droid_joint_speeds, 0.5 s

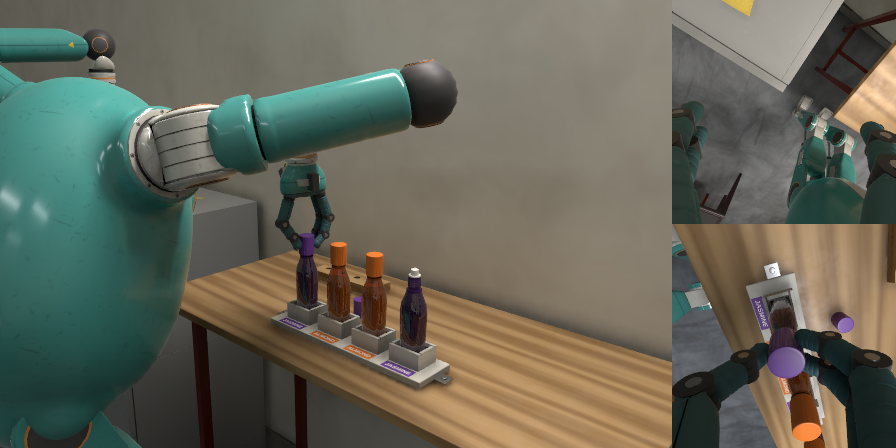R joints 112 69 -82 135 96 -81 101, 354 -144 170, 2 -2 -100, 98 -20 3, 19, tips 0 -19 145, 12 17 146, -12 17 146. L joints 94 137 -61 131 -59 91 -39, 258 430 296, -1 0 -100, 49 -87 0, 126, tips 0 75 145, 12 -74 147, -12 -74 147. Torso joints 425. Base. Camera -402 -961 501, 69 67 -26, 70 -72 0

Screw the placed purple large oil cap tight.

[0.07, -0.02, -0.07, -0.03, 0.04, 0.03, 1.34, 0.97, 0.000, 0.000, 0.000, 0.000, 0.000, 0.000, 0.000, 0.000, 0.000, 0.00, 0.00, 0.00, 0.00, 0.00, 0.00, 0.00, 0.00, 0.000, 0.000, 0.000, 0.000, 0.000, 0.000, 0.000, 0.000, 0.000, -0.001, 0.000, 0.000, 0.000]
